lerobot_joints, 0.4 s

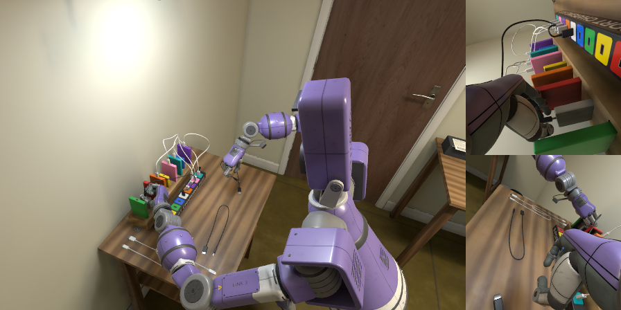R joints 100 75 -85 102 115 -53 -57, 463 -274 118, 2 3 -100, 34 94 4, 10, tips 17 30 106, 18 65 108, 6 43 74, -10 40 66. L joints 84 25 -70 73 19 -6 -30, 721 4 139, 94 -5 -33, 0 99 -16, 14, tips 16 -32 125, 24 -61 126, 6 -61 125, -10 -40 66. Torso joints 400. Base. Camera 177 598 1049, 24 -71 -66, -92 -38 8
{"right_j1.pos": 100.0, "right_j2.pos": 75.1, "right_j3.pos": -84.6, "right_j4.pos": 102.0, "right_j5.pos": 115.1, "right_j6.pos": -52.6, "right_j7.pos": -56.9, "right_grip.pos": 10, "right_thumb_x.pos": 17.4, "right_thumb_y.pos": 29.6, "right_thumb_z.pos": 106.1, "right_index_x.pos": 17.8, "right_index_y.pos": 64.8, "right_index_z.pos": 107.7, "right_middle_x.pos": 6.2, "right_middle_y.pos": 43.4, "right_middle_z.pos": 74.1, "right_ring_x.pos": -9.9, "right_ring_y.pos": 40.4, "right_ring_z.pos": 65.6, "left_j1.pos": 84.1, "left_j2.pos": 25.0, "left_j3.pos": -69.9, "left_j4.pos": 73.1, "left_j5.pos": 18.9, "left_j6.pos": -5.7, "left_j7.pos": -29.8, "left_grip.pos": 15, "left_thumb_x.pos": 15.7, "left_thumb_y.pos": -31.8, "left_thumb_z.pos": 124.7, "left_index_x.pos": 23.9, "left_index_y.pos": -61.3, "left_index_z.pos": 125.5, "left_middle_x.pos": 6.5, "left_middle_y.pos": -61.1, "left_middle_z.pos": 125.2, "left_ring_x.pos": -9.9, "left_ring_y.pos": -40.2, "left_ring_z.pos": 66.0, "t1.pos": 400.0, "forward.pos": 0.0, "left.pos": 0.0, "turn_left.pos": 0.0}

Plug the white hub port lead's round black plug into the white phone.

{"right_j1.pos": 100.0, "right_j2.pos": 75.1, "right_j3.pos": -84.6, "right_j4.pos": 102.0, "right_j5.pos": 115.1, "right_j6.pos": -52.6, "right_j7.pos": -56.9, "right_grip.pos": 10, "right_thumb_x.pos": 17.5, "right_thumb_y.pos": 29.4, "right_thumb_z.pos": 106.4, "right_index_x.pos": 17.9, "right_index_y.pos": 65.1, "right_index_z.pos": 107.7, "right_middle_x.pos": 6.2, "right_middle_y.pos": 43.6, "right_middle_z.pos": 73.8, "right_ring_x.pos": -9.9, "right_ring_y.pos": 41.0, "right_ring_z.pos": 64.9, "left_j1.pos": 89.7, "left_j2.pos": 26.2, "left_j3.pos": -76.9, "left_j4.pos": 74.0, "left_j5.pos": 21.5, "left_j6.pos": -9.5, "left_j7.pos": -29.1, "left_grip.pos": 0, "left_thumb_x.pos": 14.7, "left_thumb_y.pos": -40.1, "left_thumb_z.pos": 125.0, "left_index_x.pos": 24.0, "left_index_y.pos": -52.9, "left_index_z.pos": 125.7, "left_middle_x.pos": 6.4, "left_middle_y.pos": -57.9, "left_middle_z.pos": 125.4, "left_ring_x.pos": -9.9, "left_ring_y.pos": -40.0, "left_ring_z.pos": 66.0, "t1.pos": 400.1, "forward.pos": 0.0, "left.pos": 0.1, "turn_left.pos": 0.0}
